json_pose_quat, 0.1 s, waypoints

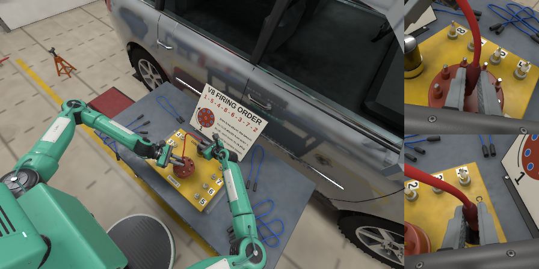R 701 -7 152, 13 82 -56, 99 -15 2, 15. L 553 1 147, 45 -78 -44, -87 -49 -2, 15. Base. Camera 305 -279 1023, 43 30 -85, 64 -76 6
{"right": {"position": [0.701, -0.007, 0.152], "rotation": [0.300, -0.668, -0.578, -0.360], "gripper": 0.015}, "left": {"position": [0.553, 0.001, 0.147], "rotation": [0.260, 0.731, -0.431, 0.461], "gripper": 0.015}, "base": [0.000, 0.000, 0.000]}

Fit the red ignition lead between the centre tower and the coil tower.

{"right": {"position": [0.701, -0.006, 0.135], "rotation": [0.300, -0.672, -0.579, -0.351], "gripper": 0.000}, "left": {"position": [0.553, 0.001, 0.133], "rotation": [0.261, 0.739, -0.431, 0.448], "gripper": 0.000}, "base": [0.000, 0.000, 0.001]}
